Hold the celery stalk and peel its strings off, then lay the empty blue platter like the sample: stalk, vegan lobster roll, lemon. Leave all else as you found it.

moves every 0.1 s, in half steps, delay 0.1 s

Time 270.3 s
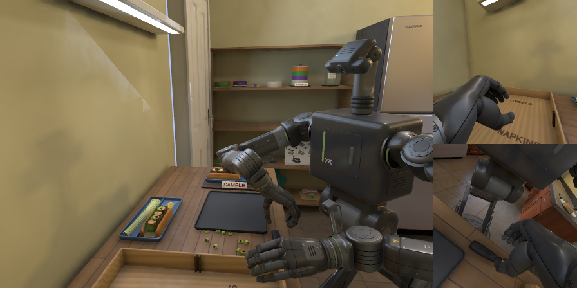C515 R544613440500600502600500498044t515517624i521576625m504576625r488577622l473579609e511583509 L518599377424557531564558550029t515475625i521431626m504431625r488430621l473428609e637577334

R502560502e510524508
R500564502500502500500e510524510
R500556502e510520508
R500544502
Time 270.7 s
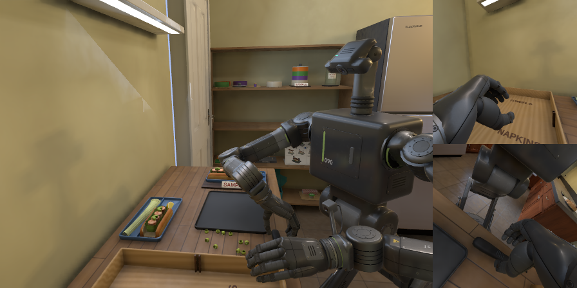C515 R544624440500600502600500497044t515517624i521576625m504576625r488577622l473579609e513587511 L518599377424557531564558550029t515475625i521431626m504431625r488430621l473428609e637577335

R500530502
R500516502
hold
hold
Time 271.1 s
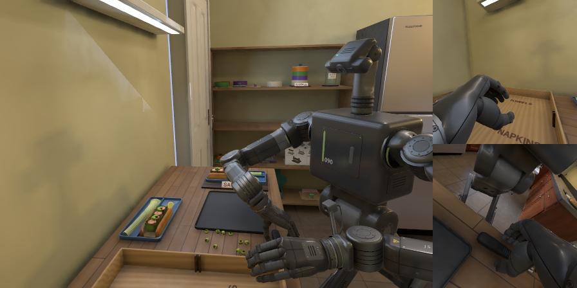C515 R545630440500600502600500497044t515517624i521576625m504576625r488577622l473579609e514589511 L518599377424557531564558550029t515475625i521431626m504431625r488430621l473428609e637577335

hold
R500500502
R500504502
R500506502
R500508502
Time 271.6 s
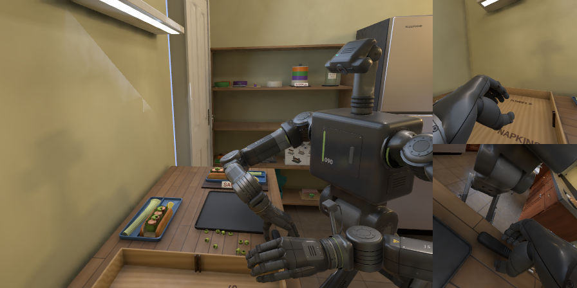C515 R545630440500600502600500497044t515517624i521576625m504576625r488577622l473579609e514590511 L518599377424557531564558550029t515475625i521431626m504431625r488430621l473428609e637577335

R500498502
Rt500501500m501501500
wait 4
R498498502t500503500i500497500m499497500r500496500l500498500
Rt500505500i500496500m499496500r500494500l500496500
